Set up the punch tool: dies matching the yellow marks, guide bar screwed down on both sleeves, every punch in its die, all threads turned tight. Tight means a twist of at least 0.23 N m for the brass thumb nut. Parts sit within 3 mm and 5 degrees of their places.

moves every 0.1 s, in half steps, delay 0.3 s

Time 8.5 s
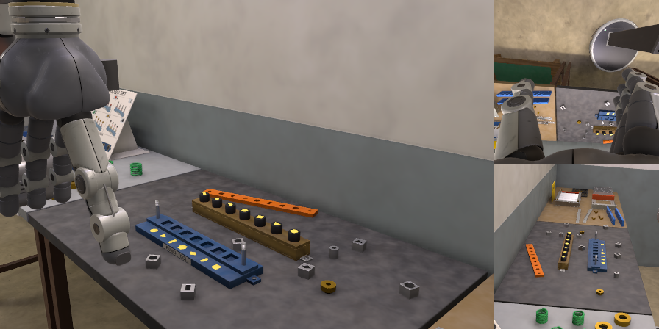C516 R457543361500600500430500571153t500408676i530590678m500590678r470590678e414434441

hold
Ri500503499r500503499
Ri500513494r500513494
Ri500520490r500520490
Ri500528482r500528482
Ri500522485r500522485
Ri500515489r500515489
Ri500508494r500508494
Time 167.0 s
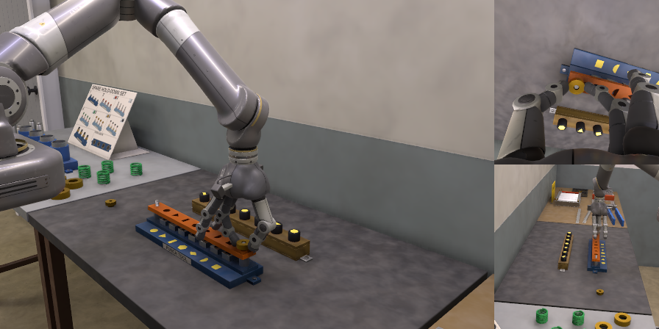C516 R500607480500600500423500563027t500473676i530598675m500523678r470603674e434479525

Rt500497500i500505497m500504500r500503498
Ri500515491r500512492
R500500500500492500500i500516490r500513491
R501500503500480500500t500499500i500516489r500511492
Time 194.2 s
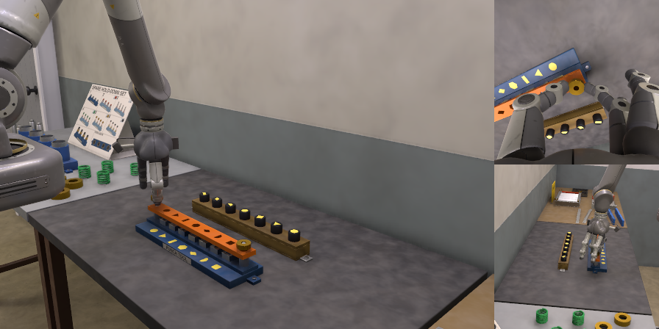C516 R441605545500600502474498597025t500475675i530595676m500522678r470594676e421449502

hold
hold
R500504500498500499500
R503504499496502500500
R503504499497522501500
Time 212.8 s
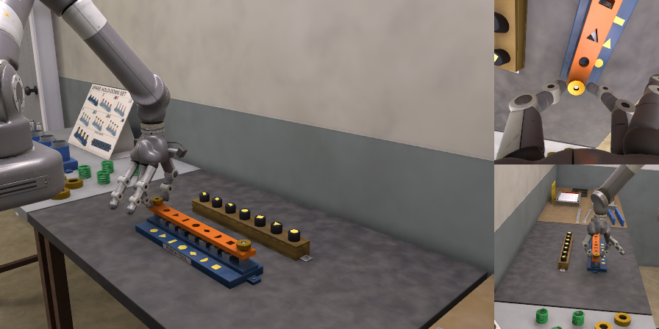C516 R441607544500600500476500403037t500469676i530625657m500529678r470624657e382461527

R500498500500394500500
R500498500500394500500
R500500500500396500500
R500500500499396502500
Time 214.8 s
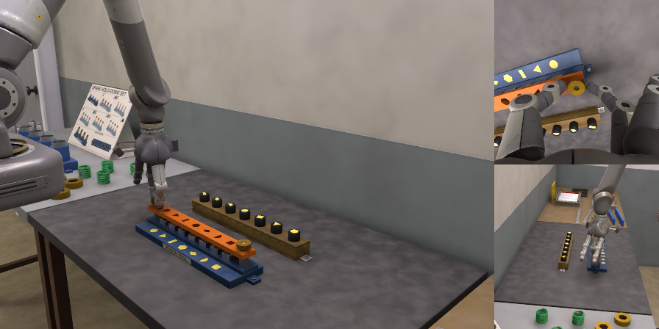C516 R441607545500600500443500582037t500469676i530624657m500529678r470625657e424450502

R500500500500446500500t500505500m500495500
R500500500500492500500t500501500m500498500
R500500500500538500500t500504499i500499501m500494498r500499501
R500500500500574500500t500507497i500495504m500489496r500495505
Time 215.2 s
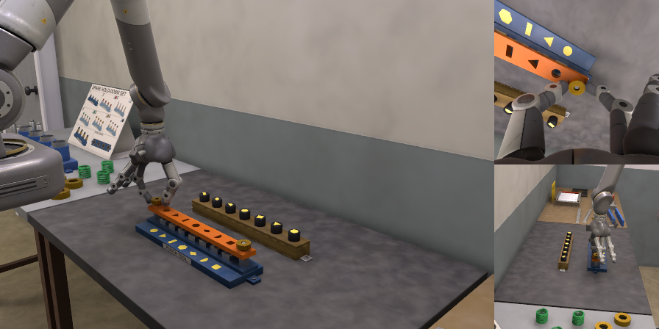C516 R441607544500600500404500527028t500474676i530624657m500525678r470625657e430451498

R500500500500596500500t500509497i500491508m500486495r500490508
R500500500500602500500t500508497
R500498500500604500500t500509497i500492506m500486495r500492506
R500498500500604500500i500492506r500492506e462496522
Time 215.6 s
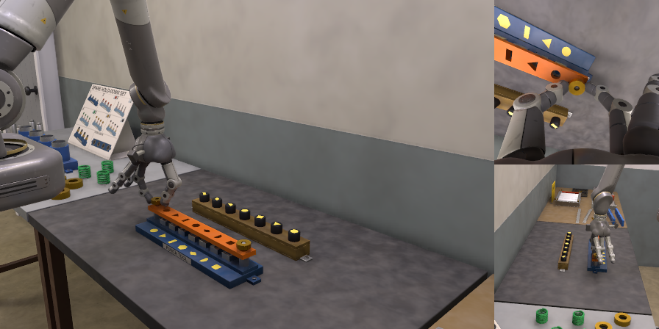C516 R441607544500600500419500559025t500475676i530622660m500523678r470622659e426451501

R500498500501604498500i500492506r500492505
R500498500501604498500i500492505r500492505
R500498500500604500500i500496503r500492505
R501498498500602500500r500492505
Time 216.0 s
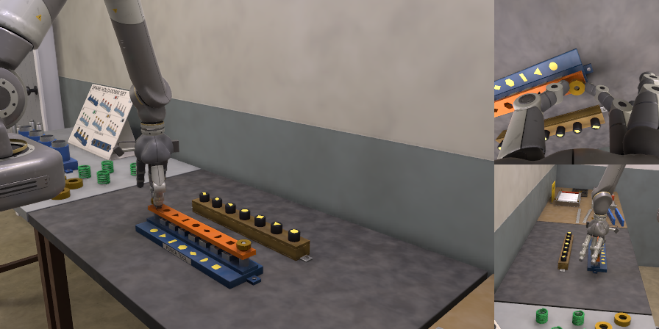C516 R441607544500600500496500600025t500475676i530611668m500523678r470610668e418450506

R500498500500602500500i500498501r500493504
R501498498500604500500i500500499r500496502
R501498498500604500500
R501498498500604500500r500498500
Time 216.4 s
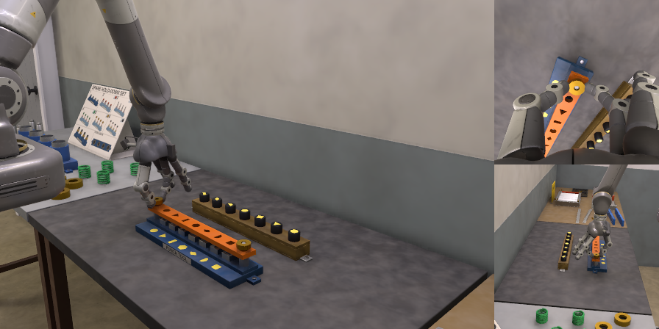C516 R441607545500600500562500579025t500475676i530608671m500523678r470602673e411450510

R501498498500602500500
R501498498500602500500r500497501
R500498500500604500500r500497501
R499498497498604499500
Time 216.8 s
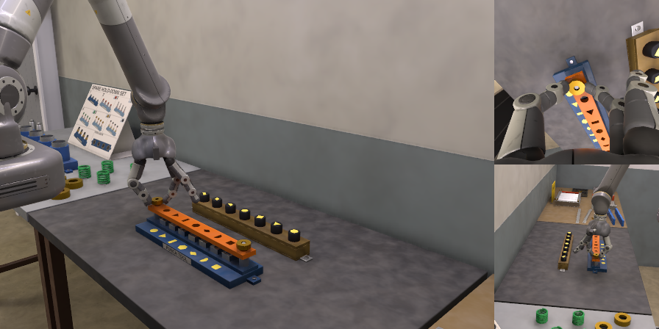C516 R441607545500600500600500510025t500475676i530602674m500523678r470598675e404451514

R499498497498604499500
R500498500500604500500
R499498497500604500500
R499498497500602500500
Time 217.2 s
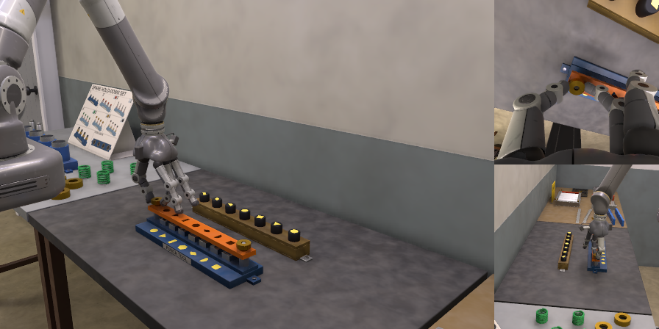C516 R441607545500600500576500435025t500475676i530602674m500523678r470595676e395454520

R498498499500602500500
R498498499500604500500
R500498500498604499500
R500498500498604499500
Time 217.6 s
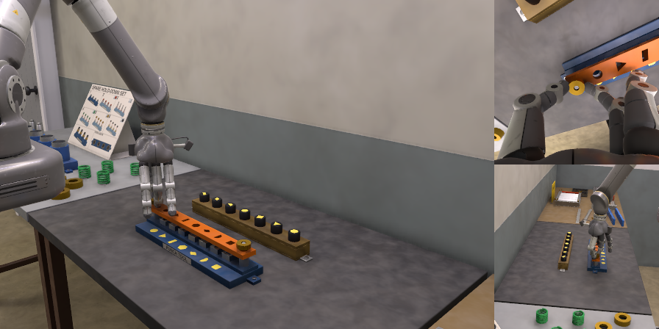C516 R441607545499600500506500400025t500475676i530602674m500523678r470595676e386459525

R498498499501604498500
R498498499501604498500
R500498500500600500500t500507498i500505497m500490497
R500498500500582500500t500502499i500502499m500497499
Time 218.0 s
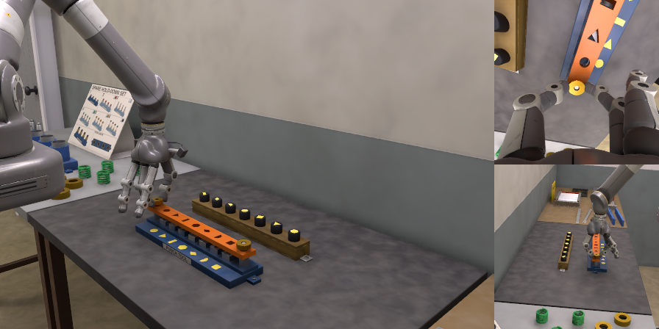C516 R441607544500600500432500427025t500475676i530602674m500523678r470595676e375466531

R500496500500558500500t500499500i500501500m500501500
R500498500500530500500t500498500i500499500m500502500
Rt500497500m500503500
R501500498500500500500t500496500i500498501m500504500
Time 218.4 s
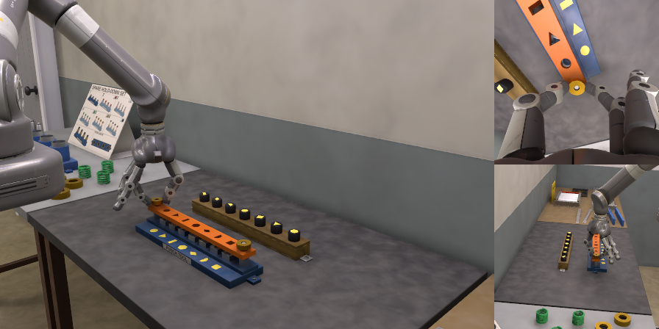C516 R441607544500600500401500486026t500475676i530603674m500523678r470595676e367473534

Rt500495500i500510494m500504500r500514493
Rt500497500i500516489r500517491
Rt500498500i500517488r500521488
R500498500500492500500i500509493r500518488
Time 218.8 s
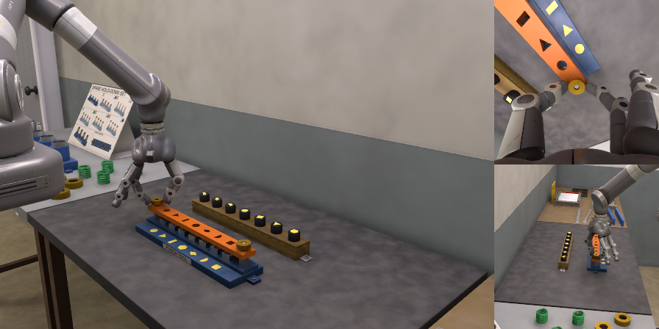C516 R441607544500600500400500495033t500471676i530601674m500527678r470595676e367474535

R500498500500478500500i500507494r500513490
R498500499500450500500i500505496r500508493
R500500500500418500500i500505496
R500498500500400500500
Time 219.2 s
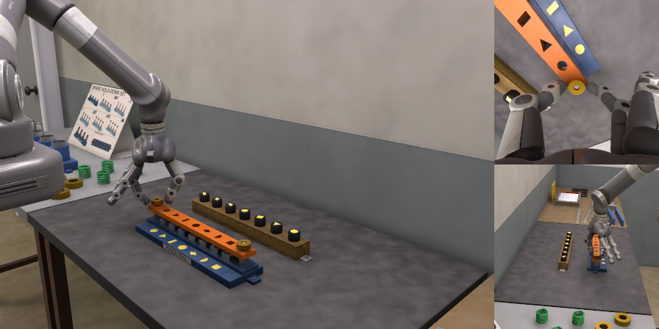C516 R441607545500600500401500490037t500469676i530615665m500529678r470619662e367473534

R500498500500396500500i500505496
R500500500500394500500i500505496
R500500500500394500500i500505496
R500500500500394500500i500504496
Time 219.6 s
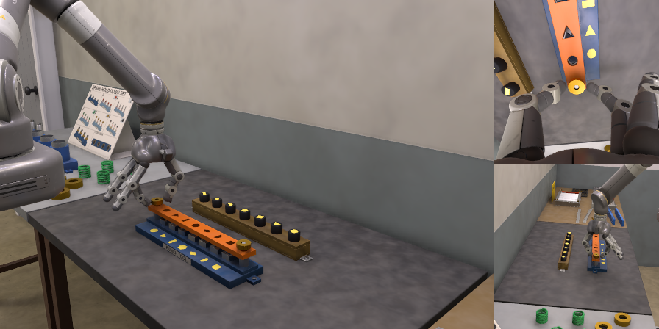C516 R441607545500600500426500432037t500469676i530618663m500529678r470624657e376465530

R501500498500394500500i500503497
R501498498500396500500
R500498500500396500500
R500500500500394500500
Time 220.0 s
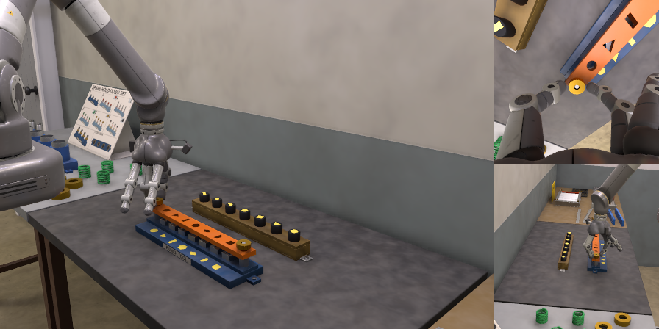C516 R441607544500600500510500400037t500469676i530623658m500529678r470624657e386458524

R500500500499394502500
R500500500499396502500
R500500500500396500500
R500498500500394500500
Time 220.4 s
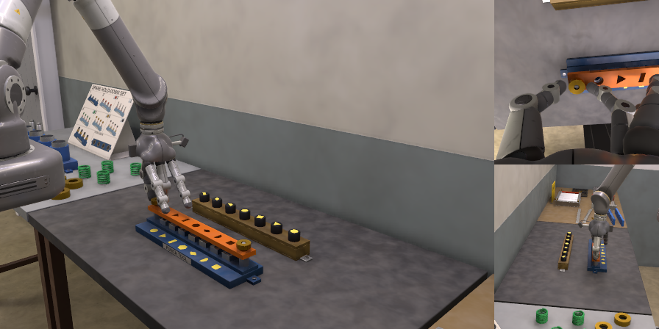C516 R441607545500600500573500431037t500469676i530624657m500529678r470624657e396453519

R499498497500394500500
R501500498500396500500
R500500500500396500500
R500500500499396502500
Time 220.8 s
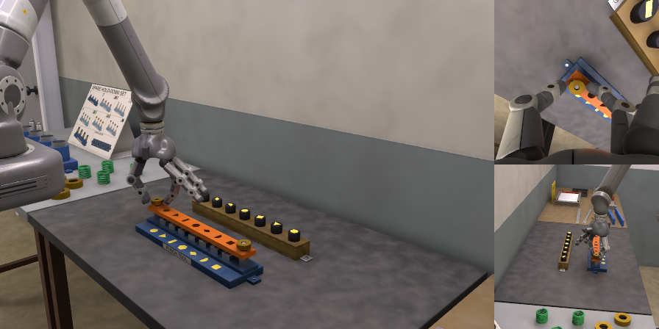C516 R441607545500600500600500506037t500469676i530624657m500529678r470624657e405451513

R500500500499396502500
R500500500500394500500
R501500498500396500500
R501500498500396500500
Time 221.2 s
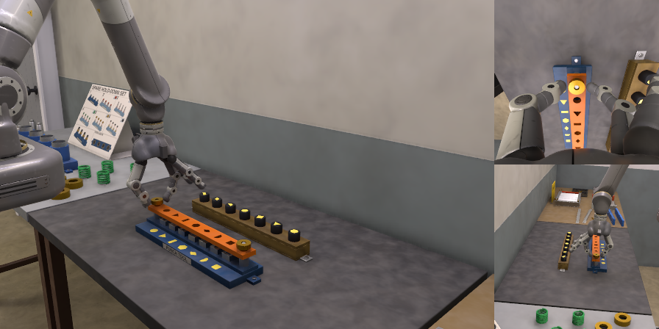C516 R441607545500600500564500577037t500469676i530624657m500529678r470624657e413450509

R500500500500394500500
R500500500499394502500
R500500500499396502500
R500500500500396500500t500505500m500495500e527502484
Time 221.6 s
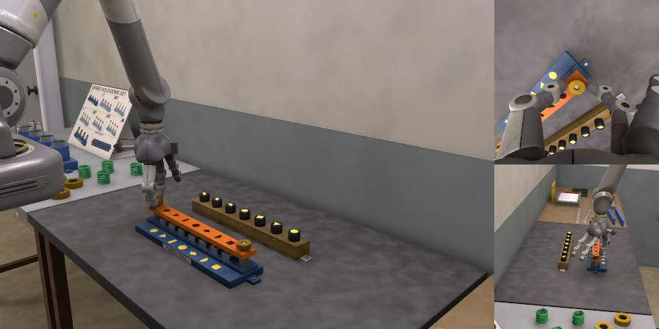C516 R441607544501600500487500599037t500469676i530624657m500529678r470624657e420450504

R500500500500396500500
R500500500500408500500t500505500m500495500
R500500500500428500500t500505500m500495500
R500500500t500501499m500498499
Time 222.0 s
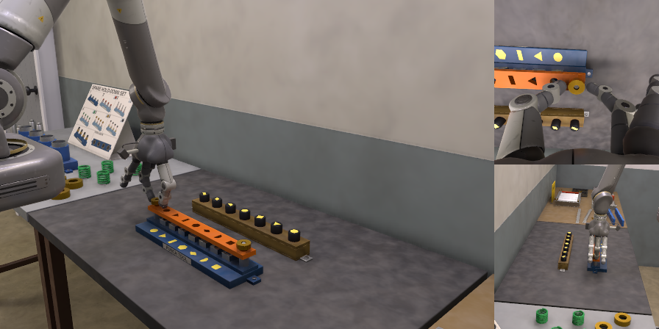C516 R441607545500600500419500559034t500470676i530624657m500527678r470624657e427450500

R500500500500516500500t500504499i500498502m500493498r500498502
R500500500500558500500t500507498i500493506m500489496r500493506
R500500500500586500500t500509497m500487495
R500498500500600500500i500492506r500492506
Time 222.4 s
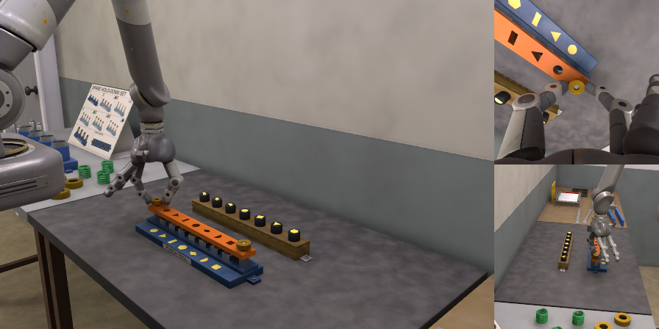C516 R441607544500600500404500527028t500473676i530624657m500524678r470624657e429451499

R500498500500604500500t500509497i500492506m500486496r500492506
R500498500500604500500i500492506m500487496r500492506
R500498500500604500500i500492505r500492505
R500498500500604500500i500492505r500492505
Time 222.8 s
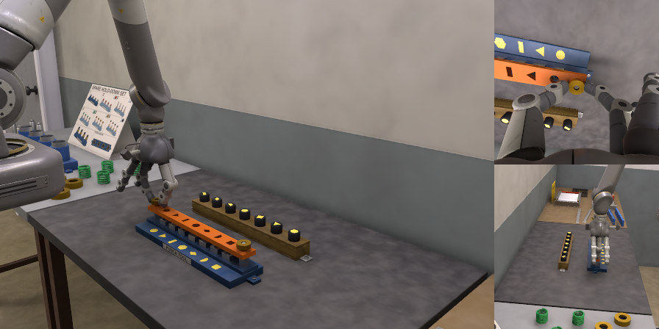C516 R441607544500600500437500578026t500474676i530617664m500523678r470616664e424450503

R500498500500604500500i500492505r500492505e460498522
R500498500500604500500i500492505r500492505
R500498500500604500500i500492505r500492505
R501498498500604500500
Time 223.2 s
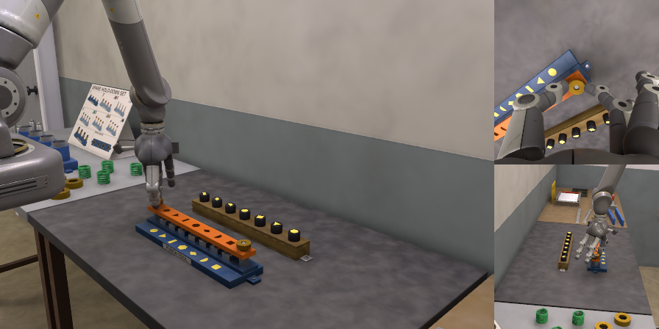C516 R441607545500600500513500599026t500474676i530607670m500523678r470607670e416450507

R498498499500602500500
R498498499498602499500
R500498500498604499500r500500499
R500498500500604500500
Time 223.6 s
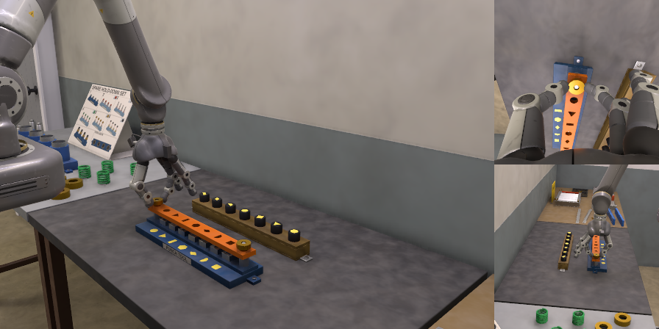C516 R441607545500600500581500559026t500474676i530599675m500523678r470599675e409450511

R499498497501604498500
R499498497500602500500i500500499r500497501
R498498499500602500500
R500498500500604500500
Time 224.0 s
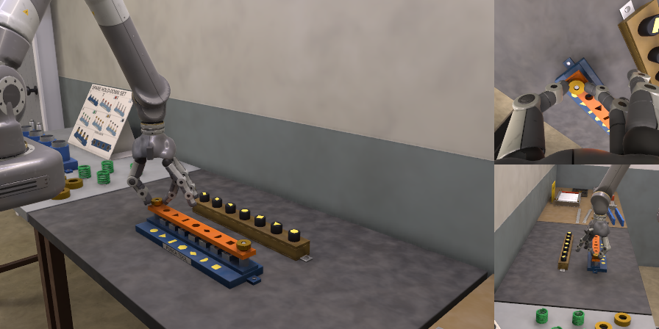C516 R441607545500600500599500483026t500474676i530598675m500523678r470598675e401452516

R498498499500604500500i500497501
R498498499500604500500
R500498500500604500500
R498498499500604500500
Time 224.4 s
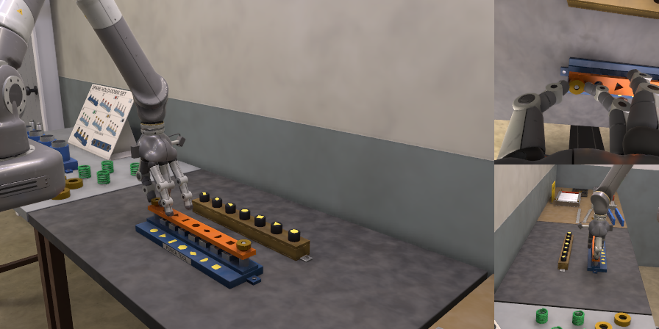C516 R441607545500600500556500417026t500474676i530598675m500523678r470595676e392455521

R498498499498602499500
R500498500498602499500
R500498500500604500500
R500498500500604500500
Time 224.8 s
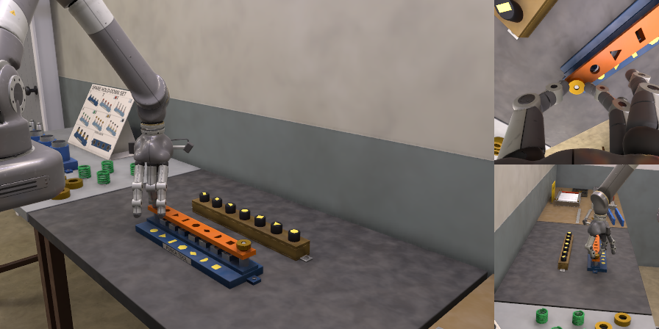C516 R441607544500600500479500402026t500474676i530595676m500523678r470595676e381461527

R500498500500604500500
R498498499501592498500t500504499m500493498
R500498500501570498500t500499500m500499500
R500498500500544500500t500499500m500502500
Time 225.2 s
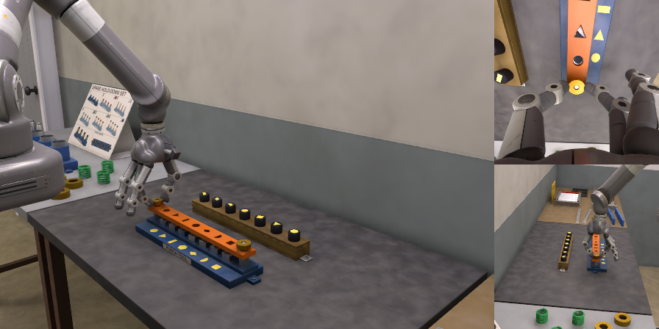C516 R441607545499600500415499447026t500474676i530595676m500523678r470595676e371469533

R500498500500518500500t500498500m500503500
Rt500497500m500504500
Rt500496500
Ri500502499m500503500r500502499
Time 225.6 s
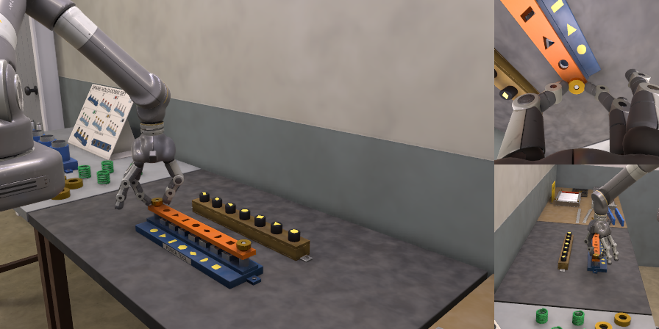C516 R441607545500600500400500491029t500473676i530595676m500525678r470595676e366473534

Ri500515492r500515492
R501500498500492500500i500517491r500517491
R501500498500478500500i500517490r500517490
R501500498500450500500i500515489r500516489
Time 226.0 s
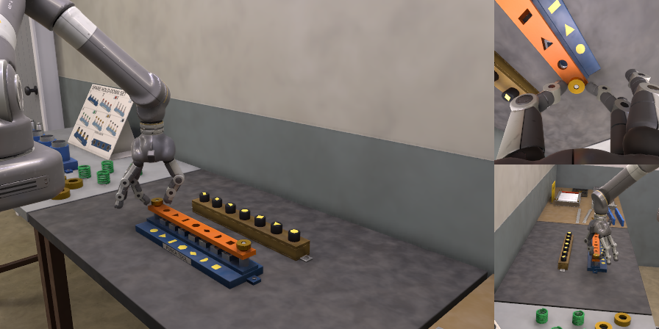C516 R441607545500600500400500491036t500469676i530596676m500528678r470596676e366473534

R500502500500418500500i500513490r500513490
R501500498500398500500i500510492r500510492
R501498498500394500500
R500498500500394500500i500503498
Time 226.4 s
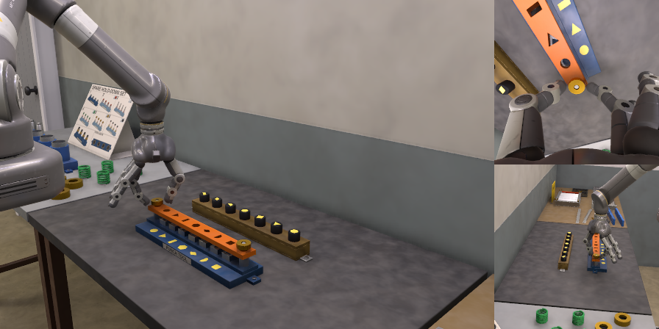C516 R441607544500600500407500463038t500469676i530616664m500529678r470617663e371469532

R500500500500392500500
R500500500498392499500
R500500500500392500500
R500500500500394500500
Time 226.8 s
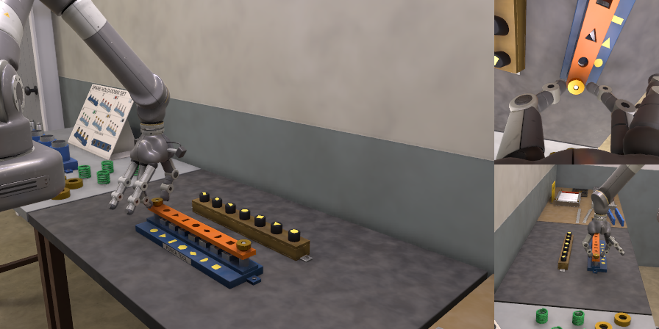C516 R441607544500600500464500407038t500469676i530625657m500529678r470624657e382461527

R501498498500394500500
R500498500499394502500
R500500500499394502500
R500500500500394500500
